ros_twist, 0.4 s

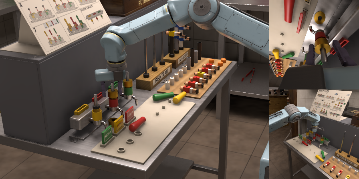R 736 -17 111, 0 -1 -100, 81 59 0, 46. Base. Camera 8 1260 741, 42 -82 -39, -89 -44 -4

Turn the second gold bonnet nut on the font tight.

twist: {linear: {x: 0.003, y: 0.002, z: 0.000}, angular: {x: 0.00, y: 0.00, z: -0.01}}
gripper: {position: 0.026}
cmd_vel: {linear: {x: 0.000, y: 0.000}, angular: {z: 0.000}}
